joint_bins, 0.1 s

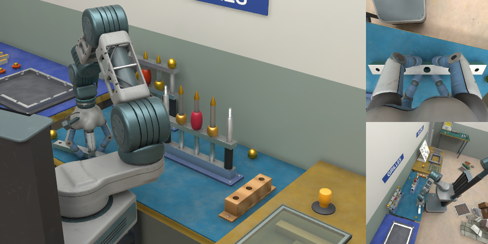R joints 34 -89 37 104 0 40 12, 424 231 820, 0 0 -100, 74 68 -1, 39, tips 0 -29 156, 30 0 156, 0 28 157, -28 0 157. Torso joints 582. Base. Camera -829 -721 1709, 80 40 -45, 45 -90 -1

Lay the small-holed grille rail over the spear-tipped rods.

130 129 120 130 128 135 127 38 128 128 128 128 128 128 128 128 128 128 128 128 128 128 128 128
